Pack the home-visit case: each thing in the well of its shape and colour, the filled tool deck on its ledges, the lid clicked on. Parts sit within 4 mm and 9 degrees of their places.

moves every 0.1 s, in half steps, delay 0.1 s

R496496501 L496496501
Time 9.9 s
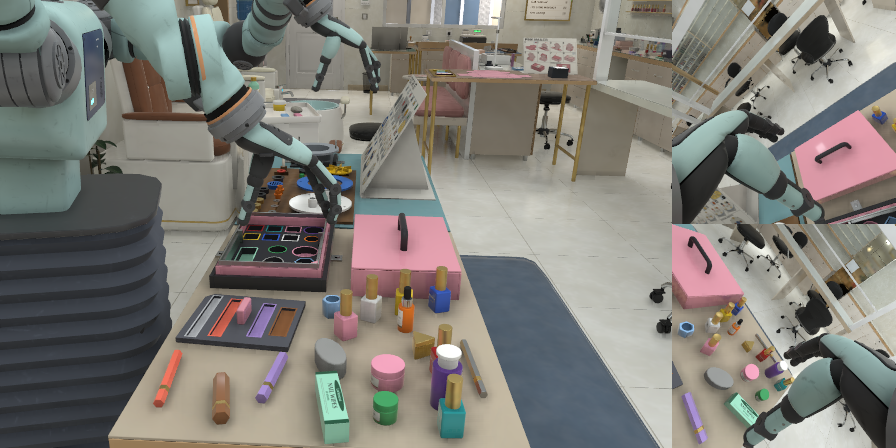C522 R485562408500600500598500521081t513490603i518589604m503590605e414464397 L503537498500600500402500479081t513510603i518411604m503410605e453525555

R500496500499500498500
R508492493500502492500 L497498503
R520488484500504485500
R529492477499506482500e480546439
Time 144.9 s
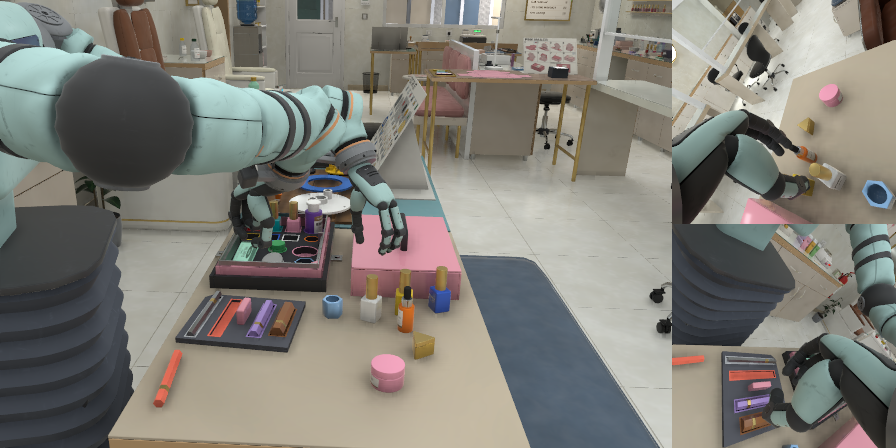C522 R472581431495600497441500581011t514523590i515556592m505537562e460524351 L514591453499600500431499572037t513485604i518436605m504436605e440555513

R533480471499536498500 L498522501499500498500
R533482471499536498500
R533484469499536498500e477478473
R533484469499536498500
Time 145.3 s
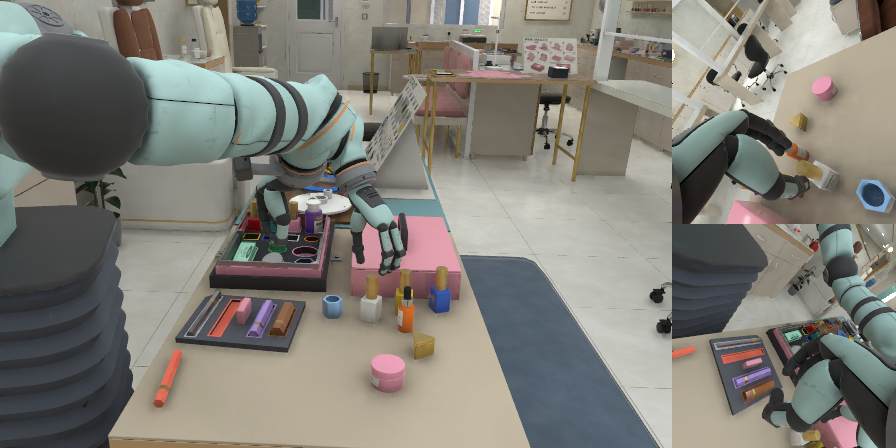C522 R480577424496600498466500594011t514523590i515556592m505537562e455520343 L514597453500600500431500573037t513485604i518436605m504436605e439557512

R533484471501536498500
R533486471501536498500
R533488469499536498500
R533490469499536498500
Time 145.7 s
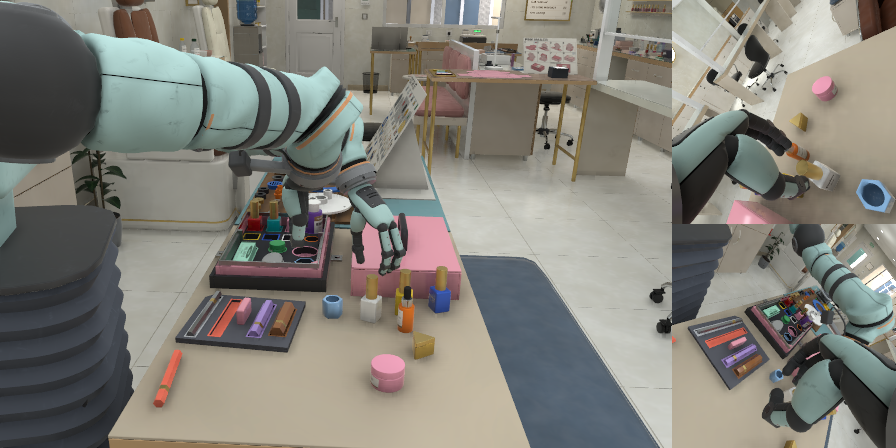C522 R488574417497600500493500600011t514523590i515556592m505537562e449516338 L514597453500600500431500573037t513485604i518436605m504436605e438557512

R533490471499536498500
R533490471499536498500
R533492471499536498500
R533492471499536498500
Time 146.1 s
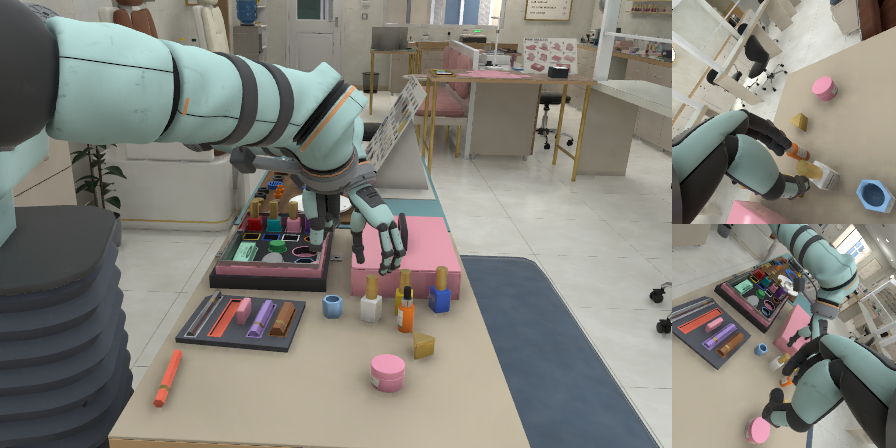C522 R496573410498600500521500598011t514523590i515556592m505537562e446514335 L514597453500600500431500573037t513485604i518436605m504436605e438557512

R533494471499536498500
R531496472499534496500
R528496475497530497500
R523496479498526499500
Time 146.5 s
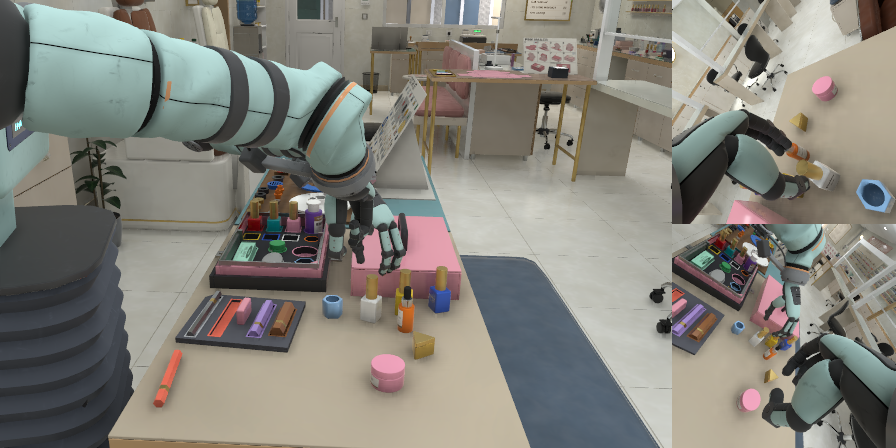C522 R504572403499600501547500588011t514523590i515556592m505537562e443512333 L514597453500600500431500573037t513485604i518436605m504436605e438557512

R518498484499522498500
R512504490499514498500
R505504496499508498500
R500500500
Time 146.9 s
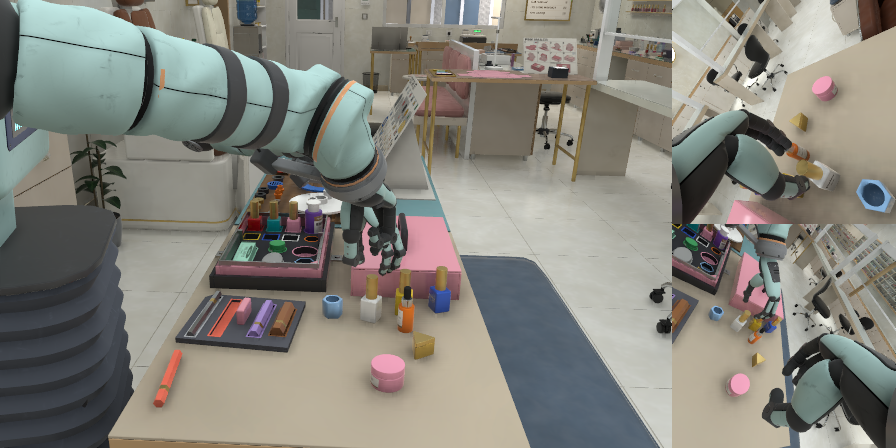C522 R509573399500600500560500580011t514523590i515556592m505537562e443511333 L514597453500600500431500573037t513485604i518436605m504436605e438557512

hold
hold
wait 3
R497496505
hold
